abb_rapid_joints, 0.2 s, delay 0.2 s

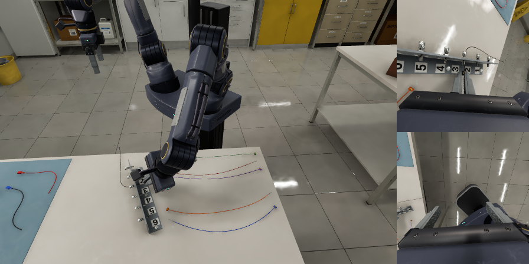R joints -42 11 -18 93 -15 85 64, 388 -133 255, 0 1 -100, -61 -79 0, 110. L joints 10 41 -22 78 33 66 117, 539 306 41, 13 -55 -83, -38 -80 47, 5. Torso joints 480. Camera 767 721 634, -57 -50 -66, -66 75 0
T_ROB_R: MoveAbsJ [-42.3,11.1,-18.3,93.3,-14.5,84.6,64.2], vmax, fine, tool0;
T_ROB_R: g_MoveTo 110.0;
T_ROB_L: MoveAbsJ [10.4,40.5,-21.8,78.5,32.5,66.2,117.0], vmax, fine, tool0;
T_ROB_L: g_MoveTo 4.8;
Set_torso [480.2];

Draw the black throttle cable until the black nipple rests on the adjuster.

T_ROB_L: MoveAbsJ [3.2,41.5,-27.0,76.2,24.5,67.3,126.2], vmax, fine, tool0;
T_ROB_L: g_MoveTo 4.4;
